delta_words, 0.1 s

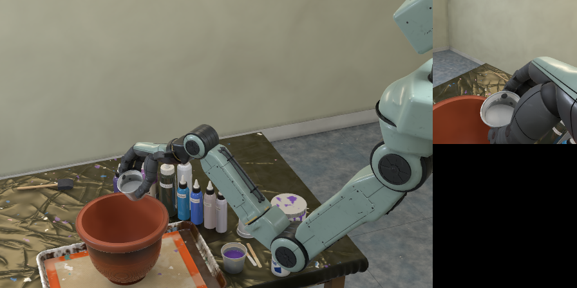R -222 1073 1589, -45 89 -8, -55 -21 81, 56, tips 19 18 148, 27 94 150, 5 93 150, -16 87 145. Camera 1344, 0 51 86, 100 0 0

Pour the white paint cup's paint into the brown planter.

R left 2 down 2 tipaway 7 ccw 2 tipright 4 close 15t500514498i500493499m500495499r500500500
